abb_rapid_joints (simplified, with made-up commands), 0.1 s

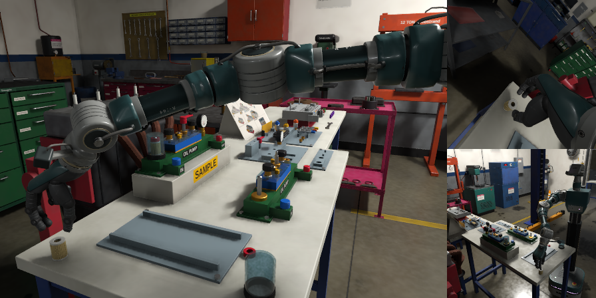R joints 85 9 -108 39 -107 47 -131, 783 -58 75, -1 0 -100, 100 -9 -1, 37, tips 15 21 124, 24 72 125, 7 73 125, -10 40 66, -22 39 59. Torso joints 730. Base. Camera 365 442 392, 16 -94 -28, -99 -17 -1
MoveAbsJ [85.1,8.8,-108.0,39.3,-106.5,46.7,-130.7], v10, fine, tool0;
g_MoveTo 36.8;
Set_thumb [15.1,20.9,124.2];
Set_index [23.9,72.4,125.0];
Set_middle [6.6,72.9,125.3];
Set_ring [-9.7,40.2,66.1];
Set_little [-21.7,39.1,59.2];
Set_torso [730.2];
Set_base [0.0,0.0,0.0];

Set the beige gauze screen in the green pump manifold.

MoveAbsJ [84.8,8.5,-108.0,38.8,-106.5,46.4,-130.9], v20, fine, tool0;
g_MoveTo 37.0;
Set_thumb [15.1,20.7,124.2];
Set_index [23.9,72.1,125.7];
Set_middle [5.9,72.4,125.7];
Set_ring [-9.7,40.4,65.5];
Set_little [-21.5,39.1,59.2];
Set_base [0.0,-0.1,0.0];
